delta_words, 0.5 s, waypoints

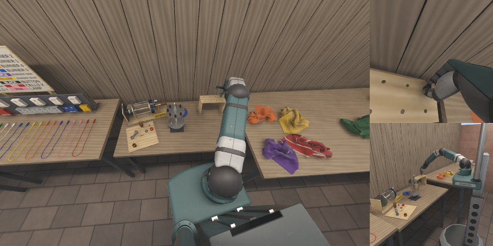R 321 738 829, -8 99 7, 39 -3 92, 2, tips 15 33 124, 16 57 125, 6 43 69. Camera 926, 0 82 58, 100 0 0

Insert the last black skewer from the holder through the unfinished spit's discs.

R up 46 near 1 close 2t501512496i502488495m500500495
